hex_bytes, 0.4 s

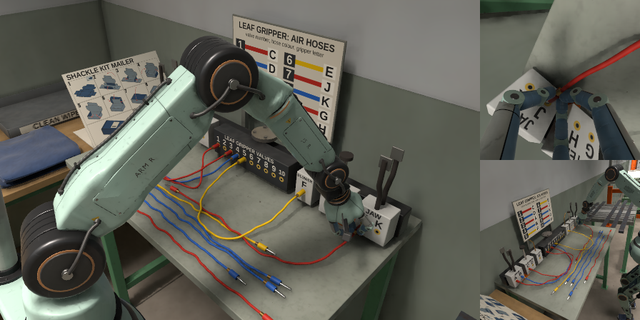R 289 698 748, 42 88 20, -75 22 62, 4, tips 0 -16 144, 5 5 142, -5 6 144. Base. Camera 752, 0 54 84, 100 0 0

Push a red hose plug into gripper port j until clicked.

77D7FC84B802801850F578007A884C8678398747A283587F7FC7FE7FF
